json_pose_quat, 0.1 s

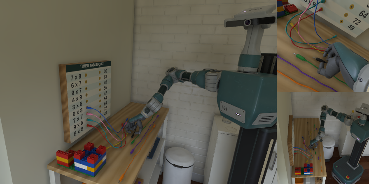R 465 -301 10, 12 21 -97, 87 -49 0, 11, tips 17 29 106, 17 66 108, 6 44 74, -10 40 66, -22 39 60. Base. Camera 667 543 511, -25 -93 -26, -97 24 5
{"arm": {"position": [0.465, -0.301, 0.010], "rotation": [0.063, -0.857, -0.500, -0.104], "gripper": 0.011, "thumb": [0.017, 0.029, 0.106], "index": [0.017, 0.066, 0.108], "middle": [0.006, 0.044, 0.074], "ring": [-0.010, 0.040, 0.066], "little": [-0.022, 0.039, 0.060]}, "base": [0.000, 0.000, 0.000]}

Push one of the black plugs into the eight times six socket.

{"arm": {"position": [0.468, -0.297, 0.002], "rotation": [0.062, -0.857, -0.500, -0.104], "gripper": 0.012, "little": [-0.021, 0.039, 0.059]}, "base": [0.000, 0.000, -0.001]}
